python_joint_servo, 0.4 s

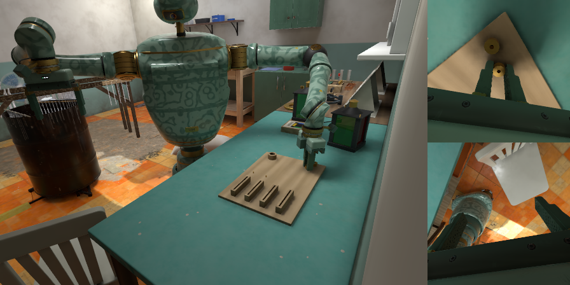R joints 119 77 -91 112 152 -134 87, 403 -395 293, 0 0 -100, 0 -100 0, 110. L joints 102 62 -122 96 108 -71 138, 464 390 25, 0 -1 -100, 100 -9 0, 19. Torso joints 304. Base. Camera 1161 -57 477, -90 14 -41, 17 98 -6
right.servo_j([2.084, 1.342, -1.595, 1.962, 2.646, -2.338, 1.515])
right.gripper.move(0.110)
left.servo_j([1.775, 1.089, -2.137, 1.682, 1.885, -1.236, 2.410])
left.gripper.move(0.019)
torso.move(0.304)
base.move(0.000, 0.000, 0.000)

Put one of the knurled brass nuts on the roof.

right.servo_j([2.085, 1.342, -1.595, 1.964, 2.647, -2.338, 1.516])
left.servo_j([1.804, 1.105, -2.133, 1.702, 1.904, -1.272, 2.421])
left.gripper.move(0.000)
